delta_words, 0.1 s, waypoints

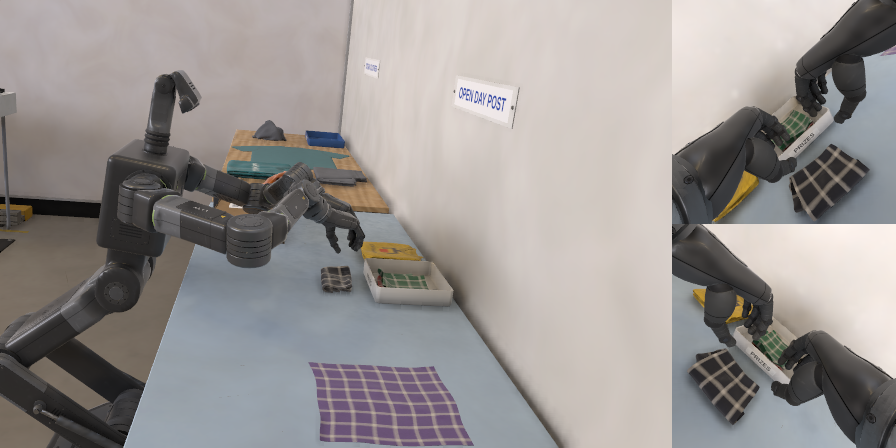R 77 533 1633, 22 95 22, 87 -29 39, 27, tips 15 26 124, 21 68 125, 4 68 125, -13 67 122, -27 69 109. L 71 535 1724, 28 94 -18, -92 32 21, 27, tips 15 -25 124, 21 -68 125, 4 -68 125, -13 -67 122, -28 -69 109. Base. Camera 674, 3 28 96, 100 -10 0

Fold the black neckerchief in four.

R left 6 down 12 near 1 tipleft 1 close 1t500500500i500499500m500500500r500500500l500501500 L left 6 down 14 near 1 tipaway 0 close 1t500499500i500500500m500500500r500499500l500500500 B500500500
